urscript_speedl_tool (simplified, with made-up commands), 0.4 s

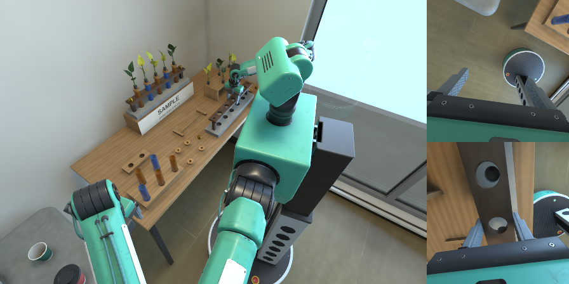R 125 892 1150, -1 100 1, 84 2 -55, 53. L -239 630 212, 0 100 0, 35 0 94, 110. Base. Camera 1852, 0 75 66, 100 0 0

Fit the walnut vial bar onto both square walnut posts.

right: speedl(in_tool([0.001, 0.001, 0.024, 0.00, 0.00, 0.00]), a=5)
right: rq_move(155)
left: speedl(in_tool([0.000, 0.000, 0.000, 0.00, 0.00, 0.00]), a=5)
left: rq_move(0)
set_base([0.000, 0.000, 0.000])
